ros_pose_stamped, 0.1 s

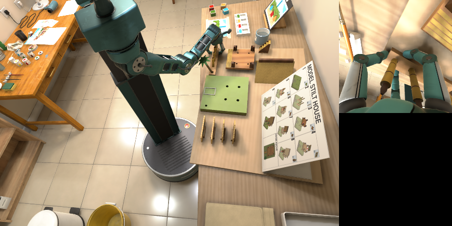R -159 543 28, -9 7 -99, 76 -64 -11, 39, tips 0 -26 152, 25 14 151, -25 14 151. Base. Camera 715 -32 975, -55 8 -83, 45 87 -20
pose: {position: {x: -0.1592, y: 0.5431, z: 0.0279}, orientation: {x: -0.906, y: -0.420, z: 0.025, w: 0.051}}
gripper: {position: 0.0395}
thumb: {thumb_x: 0.0000, thumb_y: -0.0264, thumb_z: 0.1516}
index: {index_x: 0.0248, index_y: 0.0143, index_z: 0.1511}
middle: {middle_x: -0.0251, middle_y: 0.0145, middle_z: 0.1511}
base: {forward: 0.0000, left: 0.0000, turn_left: 0.000}

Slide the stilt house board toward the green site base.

pose: {position: {x: -0.1516, y: 0.5411, z: 0.0278}, orientation: {x: -0.906, y: -0.421, z: 0.022, w: 0.047}}
gripper: {position: 0.0246}
thumb: {thumb_x: 0.0000, thumb_y: 0.0000, thumb_z: 0.1383}
index: {index_x: -0.0050, index_y: -0.0036, index_z: 0.1330}
middle: {middle_x: 0.0060, middle_y: -0.0040, middle_z: 0.1320}
